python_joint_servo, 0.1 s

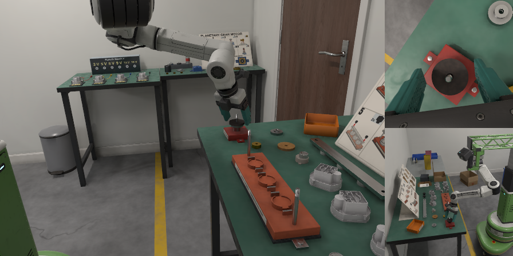R joints -103 81 110 117 -46 -66 108, 641 320 67, 32 32 -89, 72 -70 0, 73. Torso joints 453. Base. Camera 408 -632 411, 7 93 -36, 99 -9 -4
arm.servo_j([-1.804, 1.411, 1.923, 2.044, -0.803, -1.152, 1.887])
arm.gripper.move(0.073)
torso.move(0.453)
base.move(0.000, 0.000, 0.000)

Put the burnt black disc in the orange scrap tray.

arm.servo_j([-1.803, 1.408, 1.926, 2.042, -0.799, -1.151, 1.886])
arm.gripper.move(0.033)
